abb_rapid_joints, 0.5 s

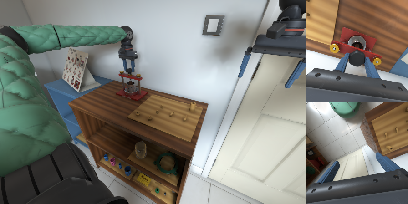R joints 114 24 -86 104 -65 97 -97, 639 62 1110, 0 0 -100, 0 100 0, 110. L joints -3 109 4 95 108 -89 26, 626 739 991, 0 0 -100, -33 94 0, 46. Torso joints 481. Camera 126 66 1261, 62 57 -54, 68 -74 0
T_ROB_R: MoveAbsJ [114.2,23.9,-85.9,104.2,-65.2,97.5,-97.3], vmax, fine, tool0;
T_ROB_R: g_MoveTo 110.0;
T_ROB_L: MoveAbsJ [-3.1,108.6,4.2,95.4,108.1,-88.7,25.9], vmax, fine, tool0;
T_ROB_L: g_MoveTo 46.1;
Set_torso [480.7];

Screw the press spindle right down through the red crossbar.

T_ROB_L: MoveAbsJ [-5.2,104.2,10.5,95.3,104.6,-93.0,-33.7], vmax, fine, tool0;
T_ROB_L: g_MoveTo 41.9;
